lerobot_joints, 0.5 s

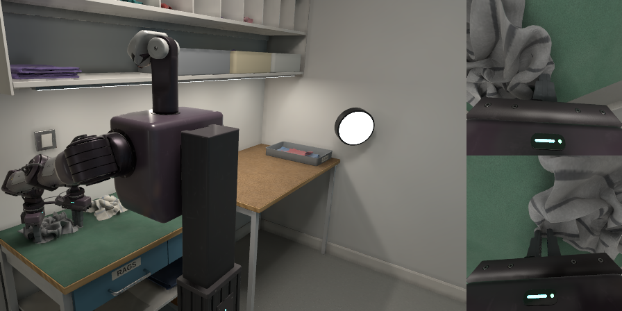R joints 61 -8 -22 15 -45 -69 -51, 637 -52 814, 0 0 -100, 92 39 0, 9. L joints 67 -4 -35 6 -59 -54 -56, 641 114 814, 0 0 -100, -80 60 0, 0. Torso joints 770. Base. Camera -637 680 1517, 54 -80 -28, -82 -57 3
{"right_j1.pos": 60.6, "right_j2.pos": -8.3, "right_j3.pos": -21.7, "right_j4.pos": 15.0, "right_j5.pos": -45.5, "right_j6.pos": -68.7, "right_j7.pos": -51.4, "right_grip.pos": 8, "left_j1.pos": 67.3, "left_j2.pos": -3.6, "left_j3.pos": -34.9, "left_j4.pos": 6.1, "left_j5.pos": -58.6, "left_j6.pos": -53.7, "left_j7.pos": -55.6, "left_grip.pos": 0, "t1.pos": 769.9, "forward.pos": 0.0, "left.pos": 0.0, "turn_left.pos": 0.0}

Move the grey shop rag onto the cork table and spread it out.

{"right_j1.pos": 58.1, "right_j2.pos": -8.1, "right_j3.pos": -19.5, "right_j4.pos": 18.9, "right_j5.pos": -43.5, "right_j6.pos": -71.8, "right_j7.pos": -53.7, "right_grip.pos": 5, "left_j1.pos": 60.5, "left_j2.pos": 2.0, "left_j3.pos": -38.8, "left_j4.pos": 21.8, "left_j5.pos": -69.8, "left_j6.pos": -53.5, "left_j7.pos": -41.4, "left_grip.pos": 0, "t1.pos": 768.9, "forward.pos": 0.2, "left.pos": 0.1, "turn_left.pos": 0.0}
